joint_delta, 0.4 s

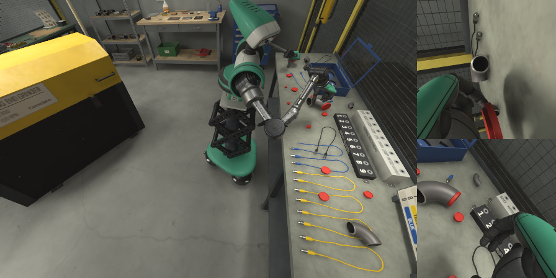R joints 57 52 -29 126 65 -92 27, 459 -166 1045, 0 1 -100, 90 43 1, 42, tips 15 18 124, 23 75 125, 6 75 125, -10 40 66, -22 39 59. L joints 19 90 -37 88 15 -45 35, 463 716 889, -7 80 -59, -99 -12 -4, 37, tips 14 -10 124, 15 -80 125, 7 -45 63, -10 -42 57, -22 -41 51. Torso joints 240. Base. Camera 49 -1055 1647, -19 63 -75, 98 21 -7

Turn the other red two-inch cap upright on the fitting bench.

L509562483483655606636485t501487499i501513498m500500500r500499499l500500500 B500500500
